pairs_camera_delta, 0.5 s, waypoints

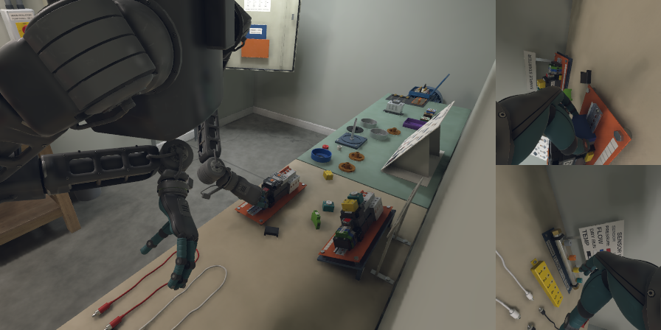R -172 201 578, -49 87 -8, 76 38 -52, 96, tips 15 -12 123, 21 106 124, 4 106 125, -13 107 122. L 39 132 1031, 42 33 85, -78 -35 52, 30, tips 14 -16 124, 14 -77 125, 7 -45 62, -10 -43 55. Base. Camera 687, 2 -86 -51

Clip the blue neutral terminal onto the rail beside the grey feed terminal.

R: position x=+0 y=+0 z=+0 thumb thumb_x=+0 thumb_y=+0 thumb_z=+0 index index_x=+0 index_y=+0 index_z=+0 ring ring_x=+0 ring_y=+0 ring_z=+0 | L: position x=+1 y=+14 z=+12 rotation rx=+0.0 ry=+0.0 rz=+0.1 grip=-17 thumb thumb_x=+5 thumb_y=-48 thumb_z=-19 index index_x=+8 index_y=+47 index_z=-20 middle middle_x=+0 middle_y=+0 middle_z=+1 ring ring_x=+0 ring_y=+0 ring_z=+1 | base forward=+0 left=+0 turn_left=+0.0
